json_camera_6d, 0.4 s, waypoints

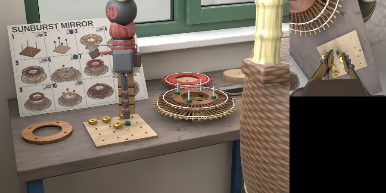R -52 37 1154, 3 94 33, -2 33 -94, 28. Camera 474, -3 -94 -33
{"arm": {"position": [-0.052, 0.037, 1.154], "rotation": [0.999, -0.025, -0.030, -0.020, 0.331, -0.943], "gripper": 0.028}}

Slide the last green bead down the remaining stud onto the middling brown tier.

{"arm": {"position": [-0.051, 0.059, 1.162], "rotation": [0.999, -0.021, -0.026, -0.018, 0.333, -0.943], "gripper": 0.028}}
